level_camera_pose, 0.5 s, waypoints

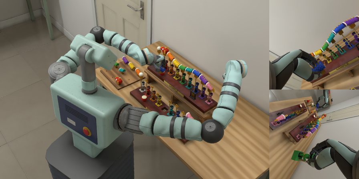R 442 1018 1150, 49 87 6, -37 15 92, 12, tips 13 28 103, 20 51 104, 5 53 105. L 123 1103 1401, 14 97 19, -59 24 -77, 19, tips 12 -22 104, 20 -54 105, 5 -55 105. Base. Camera 1381, -1 67 74, 100 2 0
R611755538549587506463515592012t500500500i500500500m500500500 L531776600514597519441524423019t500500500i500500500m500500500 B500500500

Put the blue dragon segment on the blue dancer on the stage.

R611755538549587506463515592000t499507498i500498500m500493497 L531776600515597519441524423005t501491498i499505499m500504499 B482561368
